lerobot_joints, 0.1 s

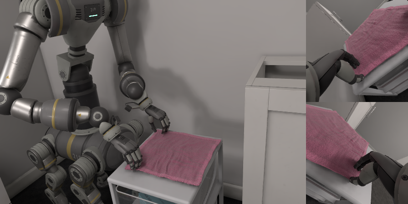R joints 15 42 -33 105 2 -46 48, 506 -231 635, 5 0 -100, 100 5 5, 26, tips 12 19 105, 17 57 106, 3 58 106, -11 58 102, -24 60 92. L joints 18 9 -46 100 -27 -67 55, 478 -2 635, 5 1 -100, -100 -4 -5, 25, tips 12 -21 104, 18 -58 105, 3 -58 105, -10 -58 102, -23 -60 92. Torso joints 187. Camera 1005 -783 1152, -53 76 -37, 84 53 -12
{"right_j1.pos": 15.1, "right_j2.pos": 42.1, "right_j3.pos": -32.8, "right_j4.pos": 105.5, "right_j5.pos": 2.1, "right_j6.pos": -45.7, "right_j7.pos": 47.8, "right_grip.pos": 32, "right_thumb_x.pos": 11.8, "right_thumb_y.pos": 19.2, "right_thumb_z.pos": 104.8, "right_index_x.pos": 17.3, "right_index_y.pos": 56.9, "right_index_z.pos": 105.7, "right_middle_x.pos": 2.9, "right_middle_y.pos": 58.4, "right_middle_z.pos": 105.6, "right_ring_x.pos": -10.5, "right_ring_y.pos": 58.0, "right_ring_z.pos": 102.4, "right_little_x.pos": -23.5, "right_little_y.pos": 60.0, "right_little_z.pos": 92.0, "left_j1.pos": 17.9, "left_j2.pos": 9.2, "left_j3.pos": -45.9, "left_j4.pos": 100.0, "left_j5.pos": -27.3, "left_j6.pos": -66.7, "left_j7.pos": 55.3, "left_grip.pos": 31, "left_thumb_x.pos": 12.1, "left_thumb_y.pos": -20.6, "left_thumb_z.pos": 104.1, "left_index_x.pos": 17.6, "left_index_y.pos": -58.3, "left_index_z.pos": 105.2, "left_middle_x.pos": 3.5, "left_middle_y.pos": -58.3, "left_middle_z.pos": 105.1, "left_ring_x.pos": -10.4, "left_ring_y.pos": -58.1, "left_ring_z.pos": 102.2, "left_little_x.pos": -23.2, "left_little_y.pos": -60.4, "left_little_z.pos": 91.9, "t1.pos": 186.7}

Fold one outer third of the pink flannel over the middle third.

{"right_j1.pos": 15.3, "right_j2.pos": 41.9, "right_j3.pos": -32.8, "right_j4.pos": 105.1, "right_j5.pos": 2.1, "right_j6.pos": -45.6, "right_j7.pos": 47.7, "right_grip.pos": 13, "right_thumb_x.pos": 12.8, "right_thumb_y.pos": 30.2, "right_thumb_z.pos": 104.8, "right_index_x.pos": 17.3, "right_index_y.pos": 49.9, "right_index_z.pos": 105.8, "right_middle_x.pos": 2.9, "right_middle_y.pos": 51.6, "right_middle_z.pos": 105.0, "right_ring_x.pos": -10.5, "right_ring_y.pos": 52.0, "right_ring_z.pos": 102.4, "right_little_x.pos": -23.5, "right_little_y.pos": 50.0, "right_little_z.pos": 92.1, "left_j1.pos": 18.2, "left_j2.pos": 9.1, "left_j3.pos": -45.8, "left_j4.pos": 99.6, "left_j5.pos": -27.4, "left_j6.pos": -66.4, "left_j7.pos": 55.4, "left_grip.pos": 9, "left_thumb_x.pos": 12.1, "left_thumb_y.pos": -30.6, "left_thumb_z.pos": 104.1, "left_index_x.pos": 17.6, "left_index_y.pos": -48.3, "left_index_z.pos": 105.2, "left_middle_x.pos": 3.5, "left_middle_y.pos": -48.3, "left_middle_z.pos": 105.1, "left_ring_x.pos": -10.4, "left_ring_y.pos": -53.1, "left_ring_z.pos": 102.2, "left_little_x.pos": -23.2, "left_little_y.pos": -50.4, "left_little_z.pos": 91.9, "t1.pos": 186.0}
